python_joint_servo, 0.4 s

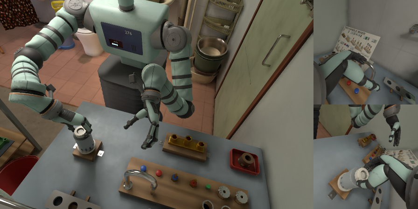R joints 81 26 -45 73 121 -97 -15, 540 34 144, 0 -1 -100, -19 98 -1, 33, tips 12 16 104, 18 62 105, 3 62 105. L joints 36 27 -4 138 45 -130 145, 530 239 224, 72 -39 -57, -48 -88 0, 74, tips 12 4 105, 18 -82 105, 3 -83 105. Torso joints 181. Base. Camera 788 353 689, -65 -15 -75, -32 94 9
right.servo_j([1.416, 0.452, -0.785, 1.279, 2.110, -1.695, -0.269])
right.gripper.move(0.033)
right.move_thumb(0.012, 0.016, 0.104)
right.move_index(0.018, 0.062, 0.105)
right.move_middle(0.003, 0.062, 0.105)
left.servo_j([0.626, 0.465, -0.065, 2.409, 0.784, -2.263, 2.536])
left.gripper.move(0.074)
left.move_thumb(0.012, 0.004, 0.105)
left.move_index(0.018, -0.082, 0.105)
left.move_middle(0.003, -0.083, 0.105)
torso.move(0.181)
base.move(0.000, 0.000, 0.000)

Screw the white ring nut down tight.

right.servo_j([1.370, 0.578, -0.895, 1.684, 1.489, -1.480, 0.804])
right.gripper.move(0.018)
right.move_thumb(0.014, 0.036, 0.099)
right.move_index(0.018, 0.048, 0.102)
right.move_middle(0.004, 0.055, 0.103)
left.servo_j([0.626, 0.465, -0.066, 2.407, 0.782, -2.260, 2.536])
